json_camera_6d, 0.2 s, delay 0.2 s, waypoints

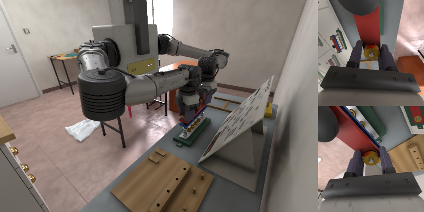R 115 38 640, 4 89 46, 38 42 -83, 38. L 227 -33 766, 4 88 47, -56 -37 74, 38. Base. Camera 472, -4 -88 -47
{"right": {"position": [0.115, 0.038, 0.640], "rotation": [0.925, -0.204, 0.320, 0.378, 0.417, -0.827], "gripper": 0.038}, "left": {"position": [0.227, -0.033, 0.766], "rotation": [-0.826, 0.291, -0.482, -0.562, -0.369, 0.740], "gripper": 0.038}, "base": [0.000, 0.000, 0.000]}

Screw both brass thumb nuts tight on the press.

{"right": {"position": [0.114, 0.038, 0.640], "rotation": [0.924, -0.206, 0.323, 0.382, 0.416, -0.825], "gripper": 0.039}, "left": {"position": [0.227, -0.033, 0.766], "rotation": [-0.826, 0.291, -0.482, -0.562, -0.369, 0.740], "gripper": 0.038}, "base": [0.000, 0.000, 0.000]}
